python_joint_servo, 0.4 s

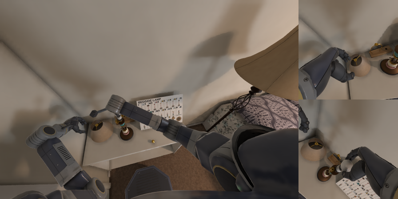R joints -13 42 -44 84 4 -86 43, 492 107 376, 0 0 -100, 97 26 0, 38, tips 15 19 125, 24 72 125, 7 72 125, -10 42 56, -22 42 51. L joints 17 10 16 103 20 -82 -16, 462 328 323, 4 -20 -98, -99 -17 0, 44, tips 15 -17 124, 24 -76 126, 6 -77 126, -10 -40 66, -21 -39 59. Torso joints 805. Base. Camera 108 -16 922, 62 -15 -77, -23 -97 0
right.servo_j([-0.228, 0.726, -0.777, 1.459, 0.072, -1.503, 0.746])
right.gripper.move(0.038)
right.move_thumb(0.015, 0.019, 0.125)
right.move_index(0.024, 0.072, 0.125)
right.move_middle(0.007, 0.072, 0.125)
right.move_ring(-0.010, 0.042, 0.056)
right.move_little(-0.022, 0.042, 0.051)
left.servo_j([0.298, 0.181, 0.271, 1.800, 0.356, -1.429, -0.287])
left.gripper.move(0.044)
left.move_thumb(0.015, -0.017, 0.124)
left.move_index(0.024, -0.076, 0.126)
left.move_middle(0.006, -0.077, 0.126)
left.move_ring(-0.010, -0.040, 0.066)
left.move_little(-0.021, -0.039, 0.059)
torso.move(0.805)
base.move(0.000, 0.000, 0.000)

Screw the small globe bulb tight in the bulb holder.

right.servo_j([-0.481, 0.848, -0.686, 1.207, -0.146, -1.825, 1.381])
right.gripper.move(0.024)
right.move_thumb(0.016, 0.032, 0.123)
right.move_index(0.023, 0.067, 0.124)
right.move_middle(0.006, 0.066, 0.123)
right.move_ring(-0.011, 0.042, 0.056)
right.move_little(-0.021, 0.041, 0.051)
left.move_thumb(0.014, -0.017, 0.124)
left.move_index(0.024, -0.076, 0.125)
left.move_middle(0.006, -0.076, 0.126)
left.move_little(-0.021, -0.040, 0.059)
